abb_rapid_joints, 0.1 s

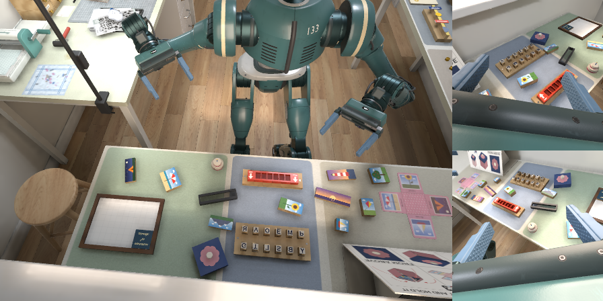R joints -26 51 76 133 -65 86 -15, 295 -361 314, 69 56 -47, 61 -79 -4, 110. L joints 23 44 -11 138 -121 63 -5, 444 131 256, 68 -65 -34, -73 -64 -23, 110. Torso joints 306. Base. Camera 865 -168 907, -50 -4 -86, -4 100 -2
T_ROB_R: MoveAbsJ [-25.9,51.5,76.4,132.9,-64.9,86.1,-15.0], vmax, fine, tool0;
T_ROB_R: g_MoveTo 110.0;
T_ROB_L: MoveAbsJ [22.9,43.6,-10.9,137.6,-121.0,62.7,-5.2], vmax, fine, tool0;
T_ROB_L: g_MoveTo 110.0;
Set_torso [306.5];
Set_base [0.0,0.0,0.0];

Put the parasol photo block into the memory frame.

T_ROB_R: MoveAbsJ [-26.0,51.6,76.2,132.9,-65.0,85.9,-15.0], vmax, fine, tool0;
T_ROB_L: MoveAbsJ [23.0,43.6,-11.0,137.4,-121.0,62.7,-5.4], vmax, fine, tool0;
Set_base [35.8,2.3,2.3];
